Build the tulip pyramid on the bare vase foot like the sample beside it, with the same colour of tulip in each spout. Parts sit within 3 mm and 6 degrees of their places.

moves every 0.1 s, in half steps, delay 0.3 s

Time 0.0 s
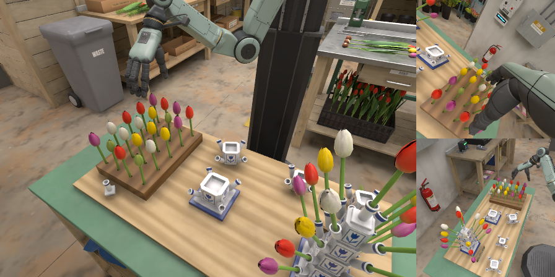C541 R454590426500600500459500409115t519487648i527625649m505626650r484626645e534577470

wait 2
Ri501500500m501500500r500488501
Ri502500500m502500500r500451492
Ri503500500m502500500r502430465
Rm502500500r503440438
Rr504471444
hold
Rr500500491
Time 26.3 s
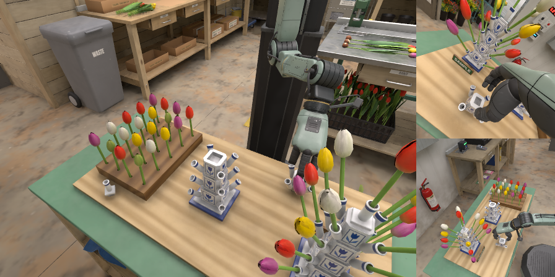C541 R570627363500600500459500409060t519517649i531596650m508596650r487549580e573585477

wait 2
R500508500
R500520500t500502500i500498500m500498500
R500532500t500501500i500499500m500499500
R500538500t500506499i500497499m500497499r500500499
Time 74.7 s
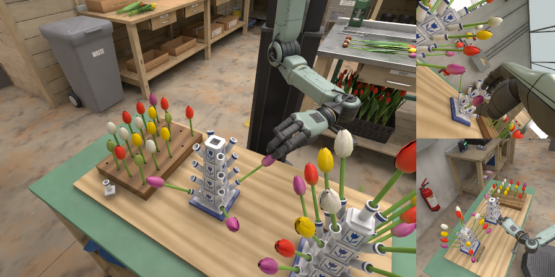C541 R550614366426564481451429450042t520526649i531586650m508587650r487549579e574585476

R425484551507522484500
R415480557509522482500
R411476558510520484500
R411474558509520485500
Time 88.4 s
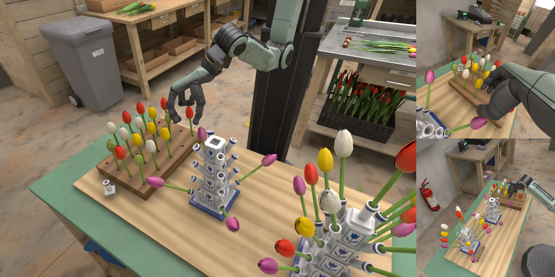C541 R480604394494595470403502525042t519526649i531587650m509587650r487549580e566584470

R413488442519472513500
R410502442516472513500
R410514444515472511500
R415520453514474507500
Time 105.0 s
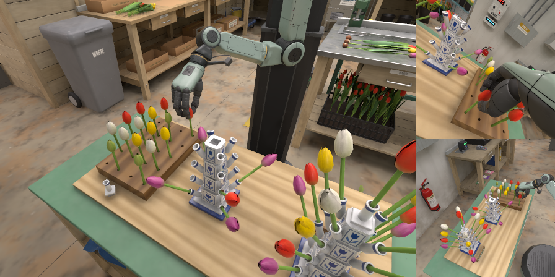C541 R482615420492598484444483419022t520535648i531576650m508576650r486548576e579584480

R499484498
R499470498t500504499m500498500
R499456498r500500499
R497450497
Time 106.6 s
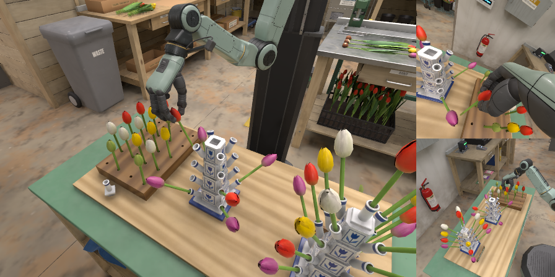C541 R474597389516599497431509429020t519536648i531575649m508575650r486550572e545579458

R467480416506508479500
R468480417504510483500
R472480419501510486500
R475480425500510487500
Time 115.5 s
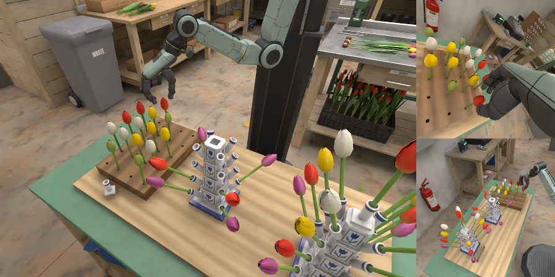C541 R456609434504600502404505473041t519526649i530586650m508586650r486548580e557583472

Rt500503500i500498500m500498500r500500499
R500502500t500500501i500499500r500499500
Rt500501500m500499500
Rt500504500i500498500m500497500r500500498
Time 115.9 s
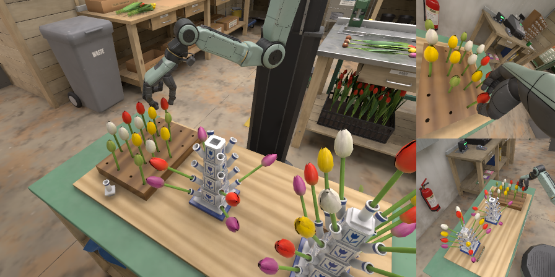C541 R456615434504600502404505473036t519529648i530584650m508584650r486549580e559584473

Rt500503500r500500501
Rt500505500i500495500m500495500r500500501
Rt500504500m500495500
Rt500505500i500496500m500495500
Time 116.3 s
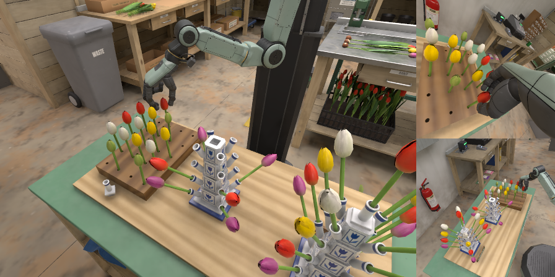C541 R456615434504600502404504473033t520530649i530583650m508582650r486548579e559584473

Rt500499500i500495500m500495500
Rt500499500i501500500m500498500
Rt500505498i500499499r500500499
Rt501508498m500500499r500500496
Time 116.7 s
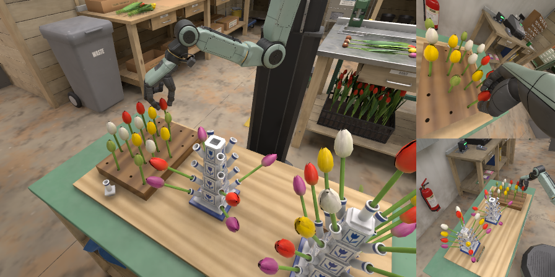C541 R456615434504600502404504473023t520535649i530578650m508576650r486548580e559584473

Ri499498499
Rt500504499r500500496
Rt500503500i500498500r500501497
hold
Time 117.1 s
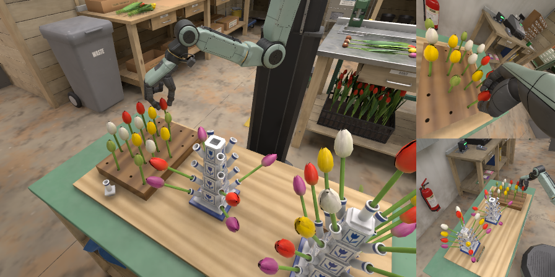C541 R456615434504600502404504473022t520536648i531577650m508575650r486548579e559584473

Rr500501498
hold
R500494500
R500484500
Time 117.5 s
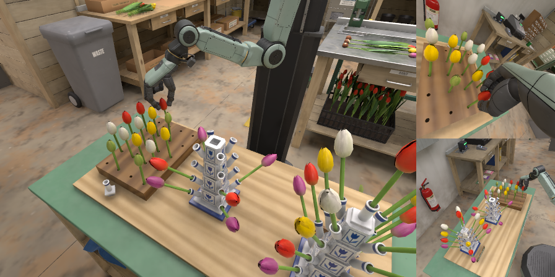C541 R456615434504600502404504473021t520536649i531577650m508576649r486549574e559584473

R497472500
R497458500t500504499i500498500m500498500
R499452498
R499458498
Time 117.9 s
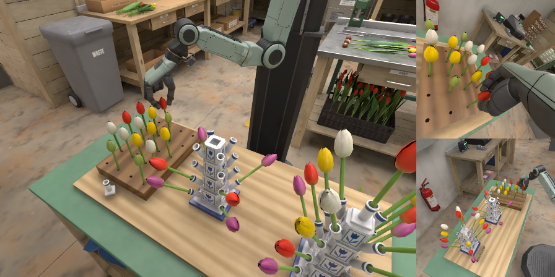C541 R456614434504600502404504473021t520536649i531577650m508576649r486549573e558583473

R509468492500500503500t500505499i499497499m499497499r500501499
R524480482501500507500
R544484469505502509500
R563484454506502511500r500500499
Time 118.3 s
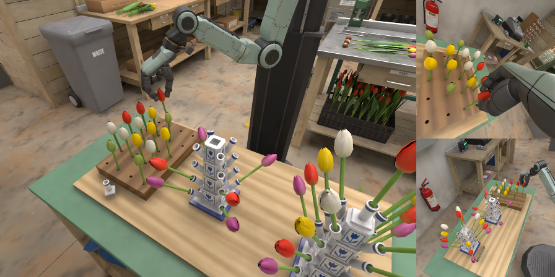C541 R456604434504600502404504473021t520537649i531577650m509575650r486549573e555583472

R572484446507502512500
R576484445507500512500
R576484445507500512500
R576486448507498512500
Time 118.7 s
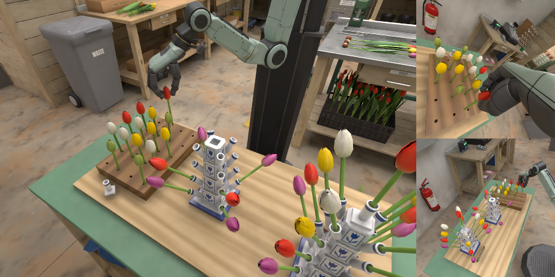C541 R465600428497600504403498474020t520537649i530576650m508575650r486550572e562584472

R575486449508498509500
R576486451508496509500
R576488451507494512500
R576488453507492512500
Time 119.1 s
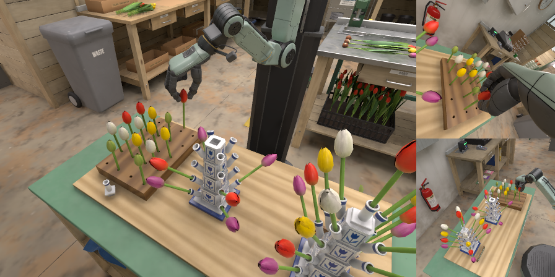C541 R481596416486599510404489474019t520537649i530576650m508575650r486550571e570585475

R578488454506488511500
R580488455505486512500
R580490455501482514500
R583492453500478516500
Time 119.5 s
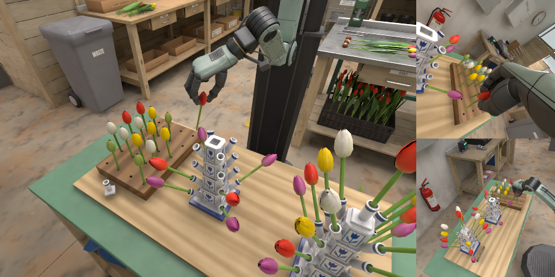C541 R498593406476596515407482469019t520537649i530576650m508575650r486550571e573585477

R583494450494478518500t499504499
R582498445488480517500
R578502441484484518500
R575504433478488518500
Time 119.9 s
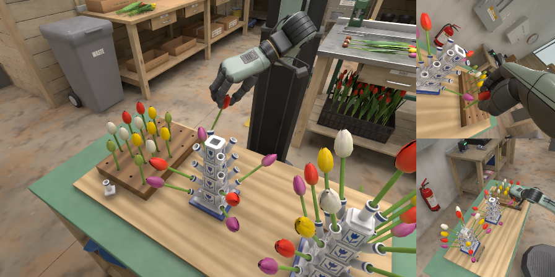C541 R515590396463592513414471457019t520537649i530576650m508575650r486550571e573585481

R572508427477494516500
R570508427477498516500
R560508435481500515500
R548508445485502513500
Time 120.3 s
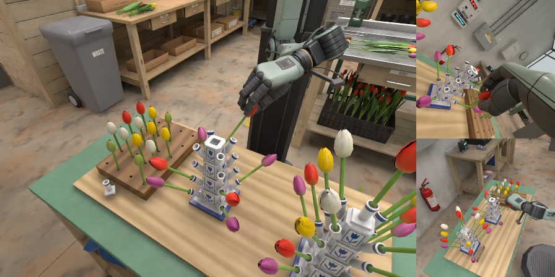C541 R532589382448585497426453452019t519537649i530576650m508575650r486550571e572585482

R528506464489502509500
R512504483494500505500
R503504495
hold
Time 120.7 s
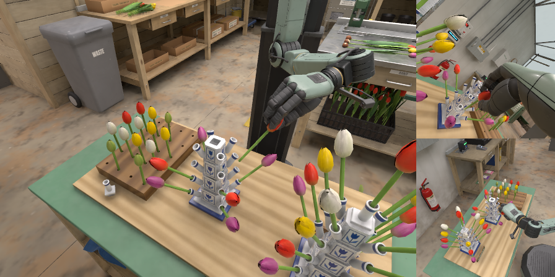C541 R545591368438577485433438460019t519537649i530576650m508575650r486550571e575584472

hold
hold
hold
hold
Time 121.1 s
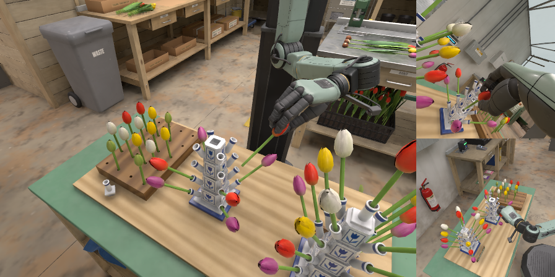C541 R547591365436575483434435462019t519537649i530576650m508575650r486550571e575584471

hold
R496504501500500503500
R492510499
R489512499500502503500
R489512499
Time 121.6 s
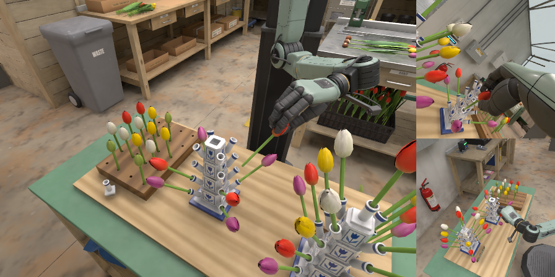C541 R547591365436575483434435462019t519537649i530576650m508575650r486550571e575584471

R489512499501500502500
R490512498
R492512499
R493510498
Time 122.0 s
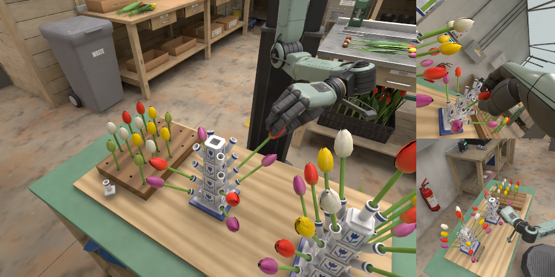C541 R545594365434574483435434463019t519537649i530576650m508575650r486550571e575584471

hold
hold
hold
R496506501
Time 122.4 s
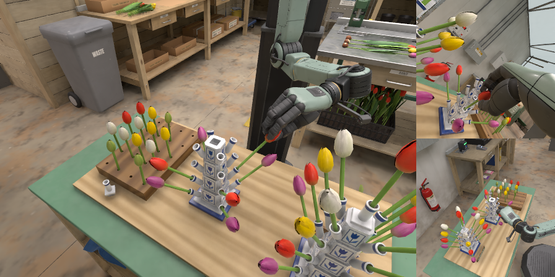C541 R543596365434573483435434462019t519537649i530576650m508575650r486550571e575584472

R492514499498500501500
R490518498498500504500
R489520496
R489520496500500503500
R490516498
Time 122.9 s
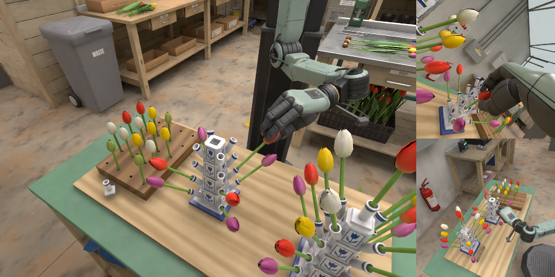C541 R542598364434573483436433463019t519537649i530576650m508575650r486550571e575584472

R493512498
R494508499t500503499
Rt500501500i500499500m500499500
Rt500499500i500501500m500501500
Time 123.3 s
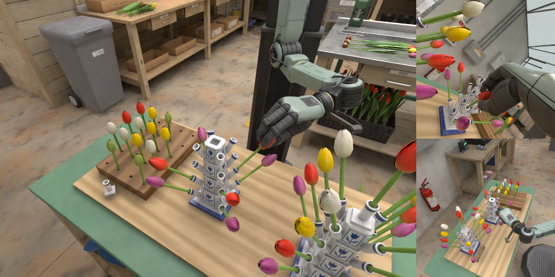C541 R539602364432571483437432463019t519537649i530576650m508575650r486550571e574584472

hold
Rt500499500i500502500m500502500
Rt500499500
R500500500498500501500t500497500i500503500m500503500
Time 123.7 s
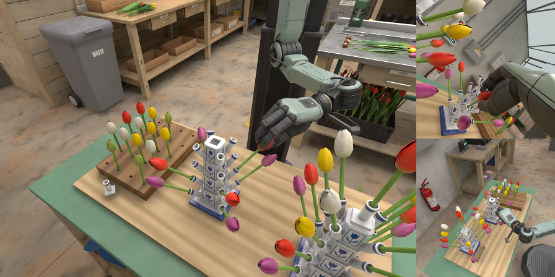C541 R539603364432571483437432463021t519536649i531577650m508575650r486550571e574584472

Rt500496500i500504500m500504500
hold
Ri500501500
hold
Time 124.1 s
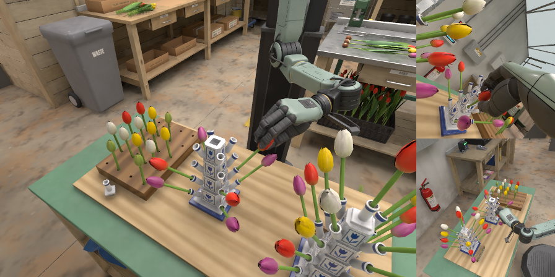C541 R539603364432571483438431463026t519534649i531579650m508578650r486550571e574584472

Ri500499500
hold
hold
R507492502t501497500i500503500m500504500r500499503
R517482504t501494500i500506500m500506500r500499506
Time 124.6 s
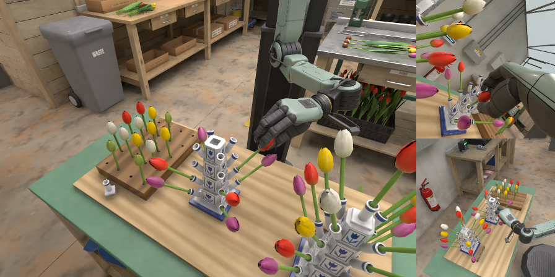C541 R539603364432571482438431463030t519532649i531581650m508580650r486550571e574584472

R529472507r500499506
R535464510502500499500r500499505
R518472516506496495500
R491484523510492490500
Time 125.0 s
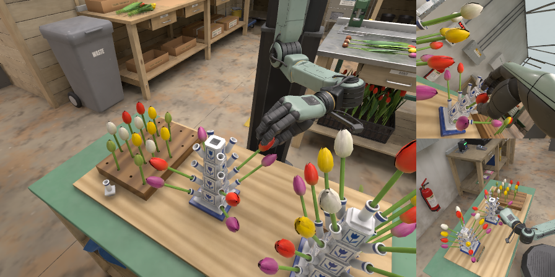C541 R541600364432571482438431463038t519528649i531585650m508585650r486549575e574584472

R454488538514490483500r500500501
R427488550521490478500
R419488549519492479500
R421490542516492482500
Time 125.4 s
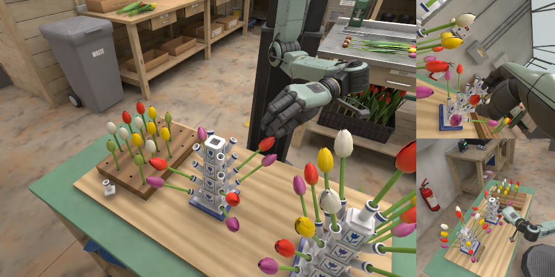C541 R543595369437576484435437457042t519526649i531587650m508586650r486548579e574585475

R426492535514492486500
R426492530513492487500
R426494527510492487500
R427494524508490488500
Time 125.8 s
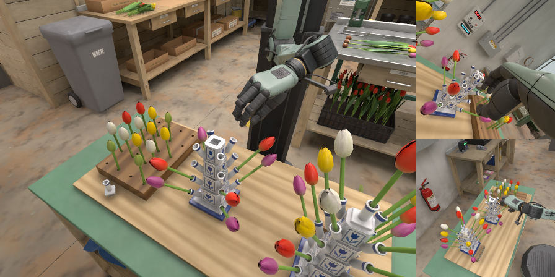C541 R526593379451587491430455444042t519526649i531587650m508586650r486548580e573584485

R428496523508490491500
R427496521506490492500
R427496521505488491500
R426498520505488491500
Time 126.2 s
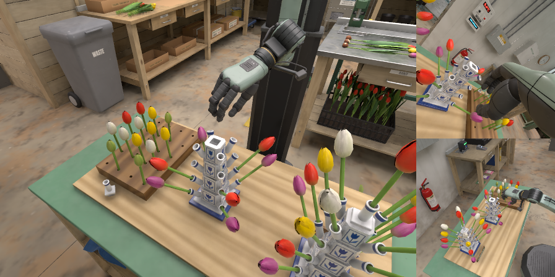C541 R510592385460592495431467436042t519526649i531587650m508586650r486548580e575584486

R424498521505488491500
R421500521504486489500
R418500520502482490500
R415502523501482492500
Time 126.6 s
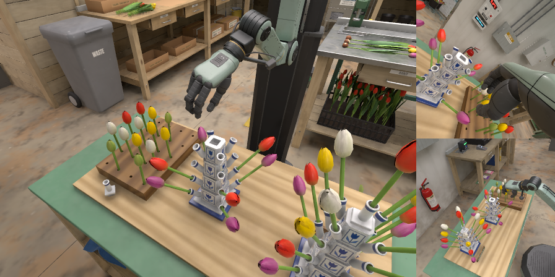C541 R494592389468595496435475428042t519526649i531587650m508586650r486548580e574585479

R409504525501480492500
R404508528500478490500
R399510531498474491500
R396512534498472491500
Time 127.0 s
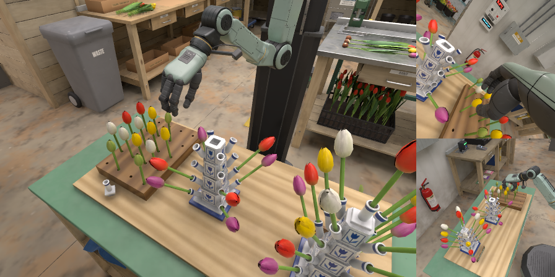C541 R476593394476597494443481420042t519526649i531587650m508586650r486548580e564584471

R400514536495472491500
R407516538494474492500
R415516539495474494500
R426516535495476494500
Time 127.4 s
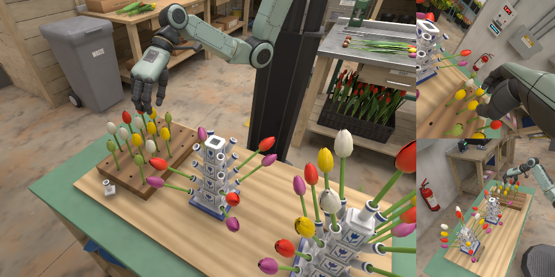C541 R454595401486598489460484410042t519526649i531587650m508586650r486548580e545580466

R433518535495478494500
R441520533498478494500
R450518531498478494500
R468514521499484496500
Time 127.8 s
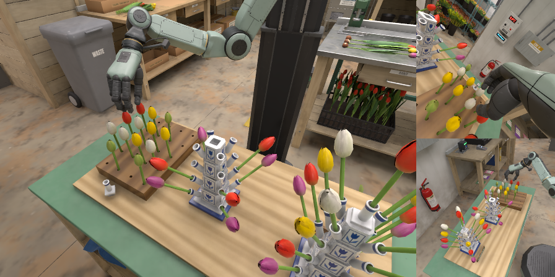C541 R436599408494598482477481404042t519526649i531587650m508586650r486548580e524572466

R485508510500490497500
R495504504502494499500
hold
hold
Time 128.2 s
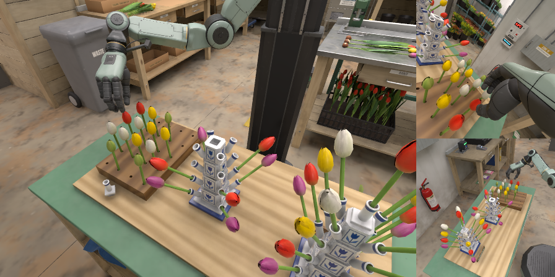C541 R427603414501598480491480402042t519526649i531587650m508586650r486548580e509562468

hold
hold
R502508499
R503518497502500499500t500502500i500499500m501498500
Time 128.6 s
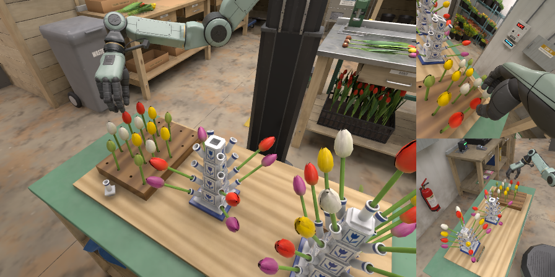C541 R427603414502598481492481402042t519526649i531587650m508586650r486548580e507560468

R503532495t500505500i500496500m501495500
R501538494m500496500
R502536496t500501500i500499500m500499500
R502530499501500502500t500505499i500498500m500498499r500500498
